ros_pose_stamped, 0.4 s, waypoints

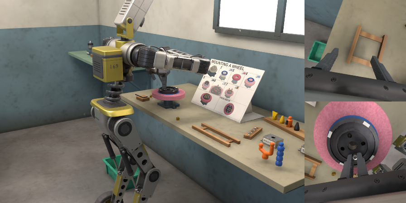R 297 -2 120, 0 0 -100, -73 -68 0, 11. L 417 253 95, 50 5 -87, 9 -100 0, 82. Base. Camera -749 -1562 619, 50 81 -30, 85 -52 0
right_pose: {position: {x: 0.2968, y: -0.0019, z: 0.1201}, orientation: {x: 0.917, y: -0.400, z: 0.001, w: 0.001}}
right_gripper: {position: 0.0105}
left_pose: {position: {x: 0.4170, y: 0.2535, z: 0.0946}, orientation: {x: -0.965, y: -0.044, z: -0.259, w: 0.014}}
left_gripper: {position: 0.0823}
base: {forward: 0.0000, left: 0.0000, turn_left: 0.000}

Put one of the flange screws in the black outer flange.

right_pose: {position: {x: 0.2969, y: -0.0018, z: 0.1200}, orientation: {x: 0.846, y: -0.533, z: 0.001, w: 0.001}}
right_gripper: {position: 0.0000}
left_pose: {position: {x: 0.4168, y: 0.2533, z: 0.0946}, orientation: {x: -0.965, y: -0.044, z: -0.259, w: 0.014}}
base: {forward: 0.0000, left: -0.0001, turn_left: 0.000}
